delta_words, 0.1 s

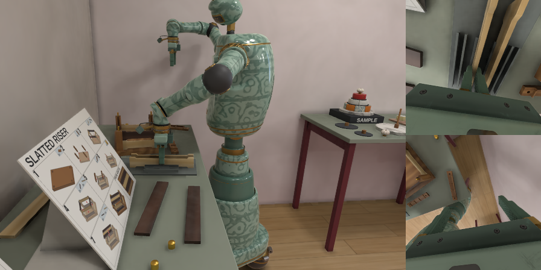R -179 113 1758, 0 100 1, 1 -1 100, 110. L -149 446 1033, 0 100 0, -6 0 100, 7. Base. Camera 485, 1 31 95, 100 -4 0

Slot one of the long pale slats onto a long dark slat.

R right 0 L up 19 tipaway 0 close 7 B500500500
